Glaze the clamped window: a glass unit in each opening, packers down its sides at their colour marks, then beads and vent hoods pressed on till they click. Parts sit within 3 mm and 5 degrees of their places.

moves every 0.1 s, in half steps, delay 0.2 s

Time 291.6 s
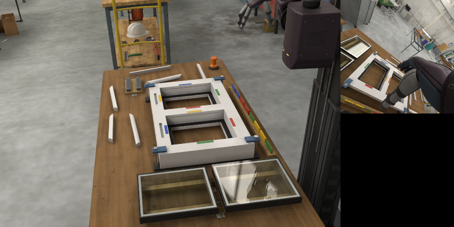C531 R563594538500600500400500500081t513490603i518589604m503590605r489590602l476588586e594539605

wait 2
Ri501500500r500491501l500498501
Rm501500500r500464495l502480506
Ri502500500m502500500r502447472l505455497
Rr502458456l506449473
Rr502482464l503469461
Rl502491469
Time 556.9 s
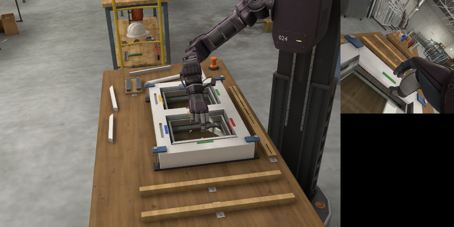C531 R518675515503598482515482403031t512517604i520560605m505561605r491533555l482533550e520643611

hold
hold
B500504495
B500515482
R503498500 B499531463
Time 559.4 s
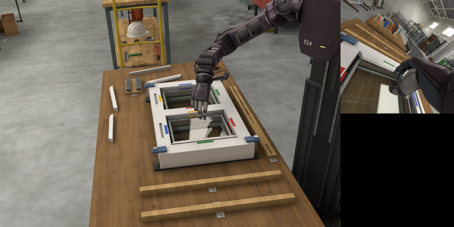C531 R517675542492598483458481411027t513520604i520560605m506560605r491534555l482533550e554641633

R464500634501572501500
R463500635501574501500e550480571
R461500637501574501500e547484558
R461500637500574500500
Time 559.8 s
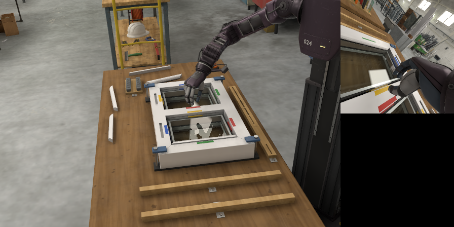C531 R509675570485598489421481441027t513519604i520559605m505560606r491534556l482533550e563636650

R463500635500572500500
R461502637503574500500
R460502638503574500500
R460502638501574499500
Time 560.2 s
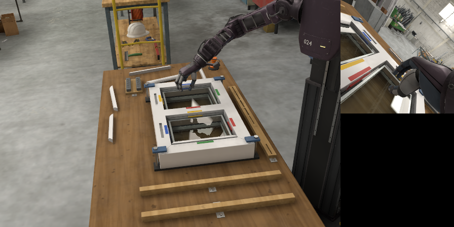C531 R502674593481598495404481480027t513519604i520559605m505560606r491534556l482533550e571634658

R461502637501574499500
R461502637503574500500e504510496
R461502637503576500500e492506491
R461502637501574499500e478496489
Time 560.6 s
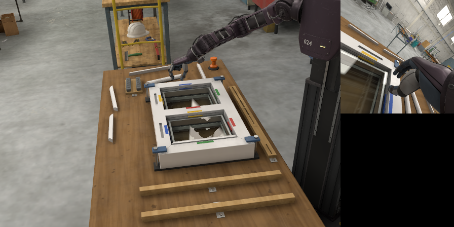C531 R493674624482598506408481534027t513519604i520559605m505560606r491534556l482533550e575636659

R460504636501574499500e460464497
R460506636501574499500e443436498
R461516634501572501500e437444484
R466532625500566500500
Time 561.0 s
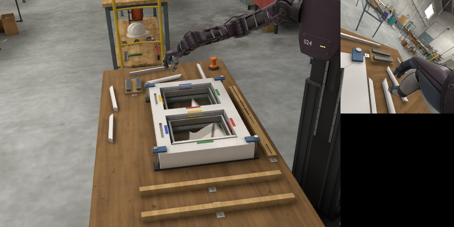C531 R485675651487598514435481573027t513519604i520559605m505560606r491534556l482533550e568630658

R478560588500546500500
R491584543501526499500
R499584510
R503570497
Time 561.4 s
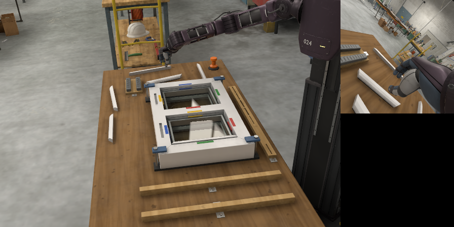C531 R480683670492598517462481590027t513519604i520559605m505560606r491534556l482533550e559632649

R504542496
hold
hold
hold
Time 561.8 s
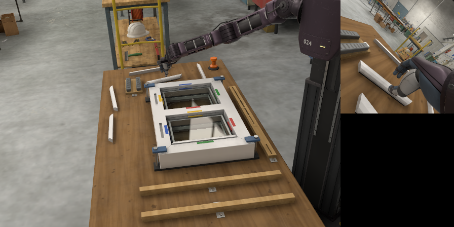C531 R480695670493598518464481591027t513519604i520559605m505560606r491534556l482533550e558637644

R503520497
R501538499
R500542497
R500532497
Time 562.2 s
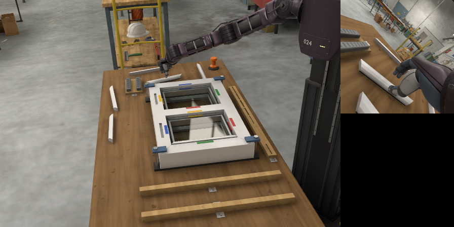C531 R480697670493598518464481591027t513519604i520559605m505560606r491534556l482533550e557638641

R503518497
R504506498
Rt500503500i500496500m500494499
hold
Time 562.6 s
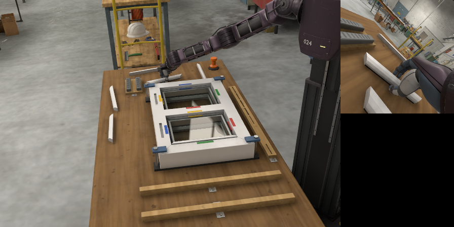C531 R480702670493598518464481591026t513520604i520559605m505560606r491534556l482533550e556640638

Ri500496500m500495500
Rt500503500i500496500m500496500
Ri500496500m500496500
Rt500503500i500495500m500495500
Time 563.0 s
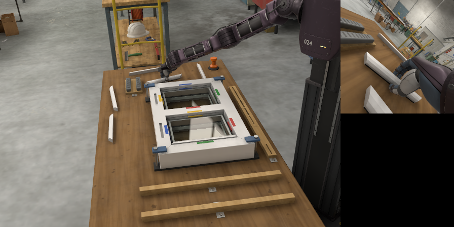C531 R480702670493598518463481591019t513523604i520554605m505553605r491534556l482533550e556640638

Rt500498500i500495500m499500500
Rt500499500i500498500m500499500
Rt500504499i499499499m500498499r500500499l501500499
Rt500510498i499497498m500495498r500500498l501500498
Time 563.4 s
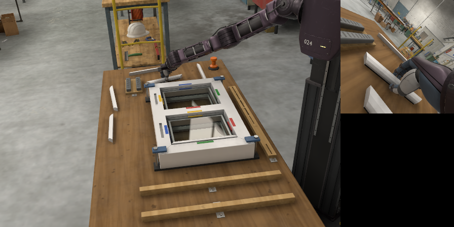C531 R480702670493598518464481591016t513522604i520550606m505551605r491534556l482533550e556640638

Rt501513497i499496498m500494497r500500497
Rt501511498m500495498l501500498
Ri499495499r500500498l501500498
Rr500500498l500500498
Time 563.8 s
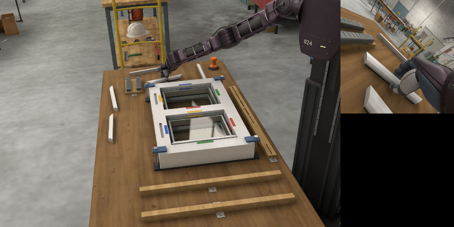C531 R480702670493598518464481591014t513524604i520551605m506550605r492534553l483533548e556640638

Rr500500498l500500498
Rr500500498l500500498
hold
R503500500t500510497r500500498l500501498
R501480501
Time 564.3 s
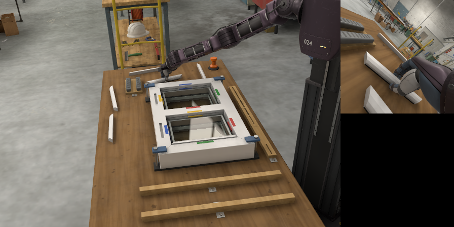C531 R480702670493598518464481591014t513524604i519551605m506550605r492533550l482533545e556640638

R501452501500500500500
R503410500r500501499l500501499
R504384493500498500500e515446564
R507378468500484500500
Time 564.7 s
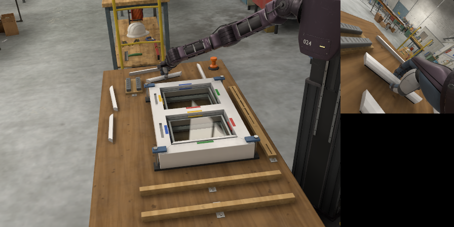C531 R480691671493598518463481591014t513524604i519550605m506550605r492534548l482534544e558637644

R508396437500468500500e518420567
R511432406500450500500r500501499e515410559
R516472389500440497500e508424539
R518496377500436497500e504448522
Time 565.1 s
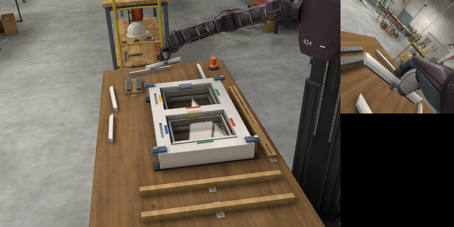C531 R481674658488598516443480579014t513524604i519550605m506550605r492535547l482535543e561622657

R517500376499436499500
R515500377499434499500
R516498380499434499500
R516500380499436499500
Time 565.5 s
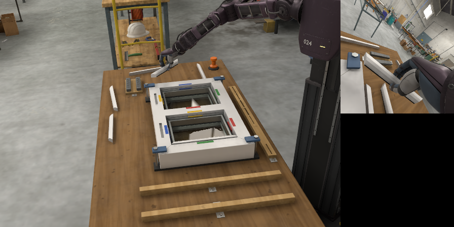C531 R483674637484598511417480552014t513524604i519550605m506550605r492535547l482535543e562614660

R515500377497434500500
R513504377499434501500
R512508385499438501500
R510522410500452500500
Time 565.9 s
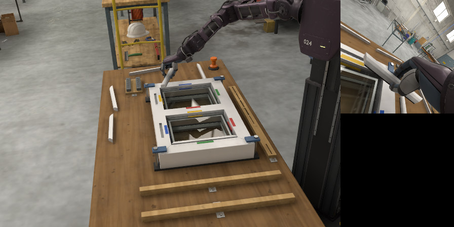C531 R486674613481598503403481512014t513524604i519550605m506550605r492535547l482535543e561618659

R506530442500470500500
R504526471500486500500
R502510489497494500500
hold
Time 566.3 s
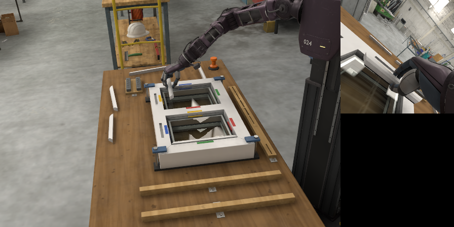C531 R487679600481598498403481488014t513524604i519550605m506550605r492535547l482535543e561625655

hold
hold
R484506488506502500500
R469514478510502501500
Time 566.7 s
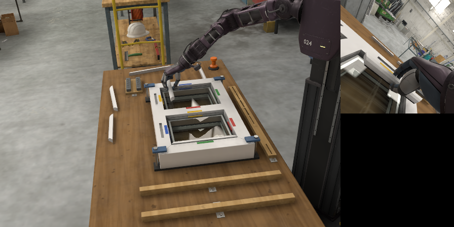C531 R487679600481598497403481488014t513524604i519550605m506550605r492535547l482535543e561625655

R467520468510502501500
R476522470508500499500
R489516474
R497506476501500501500
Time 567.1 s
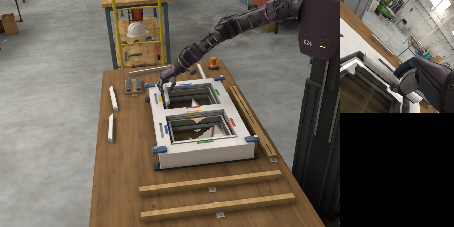C531 R482683595481598503402482488014t513524604i519550605m506550605r492535547l482535543e558633647

R503500479
R503500481499500501500
R502502489494500500500
R501504496490500499500t502511497i500496498r499501500
